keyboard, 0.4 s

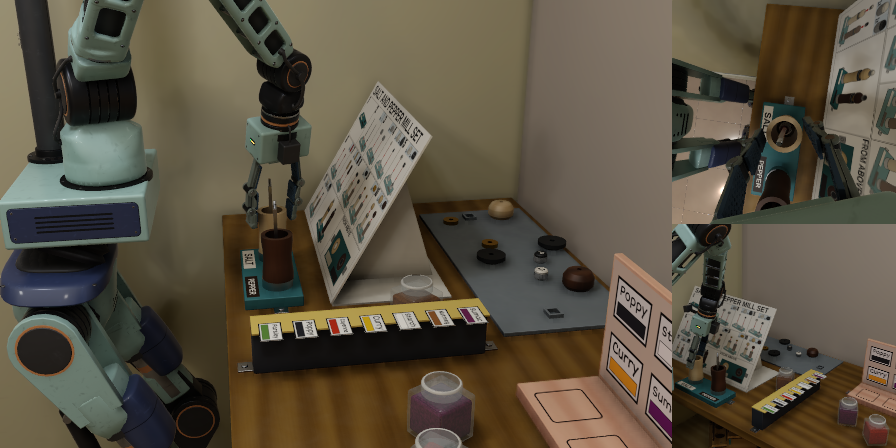R -120 488 1322, -13 96 23, 86 -1 51, 65. Base. Camera 599, 0 36 93, 100 1 0

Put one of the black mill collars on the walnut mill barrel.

> r65 w1
